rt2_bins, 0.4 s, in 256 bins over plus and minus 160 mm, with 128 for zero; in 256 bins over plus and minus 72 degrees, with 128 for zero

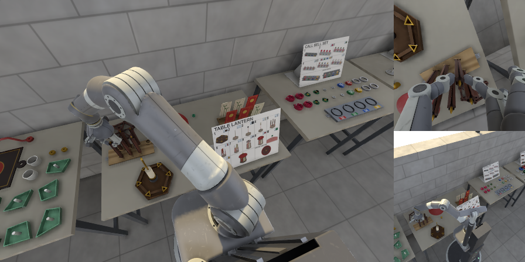R 582 425 944, 3 6 -100, 51 86 7, 16, tips 0 -21 175, 30 111 167, 0 18 177, -30 108 171. Base. Camera 9 133 1680, 55 -19 -81, -33 -95 0

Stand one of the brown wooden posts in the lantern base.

0 128 128 146 128 128 128 253 128 128 129 128 120 133 128 127 128 128 128 128 128 128 128
